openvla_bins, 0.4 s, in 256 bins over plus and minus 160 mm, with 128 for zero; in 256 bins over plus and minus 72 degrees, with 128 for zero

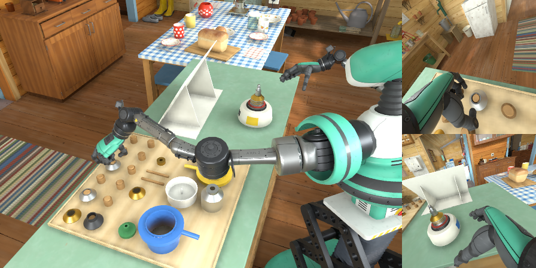R 414 -229 1427, -57 82 2, -68 -48 55, 96, tips 15 -12 123, 21 106 124, 4 106 125, -13 107 122, -28 104 102. L -328 95 1164, 2 69 72, 91 -32 28, 33, tips 15 -14 110, 15 -81 112, 6 -43 74, -10 -41 65, -22 -39 59. Base. Camera 858, 0 -78 -63

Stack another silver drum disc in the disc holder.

128 128 128 128 128 128 255 128 128 128 128 128 128 128 128 128 128 128 128 128 128 128 127 134 139 128 128 128 95 128 128 128 128 128 128 128 128 128 128 128 128 128 128 128 128 128 128
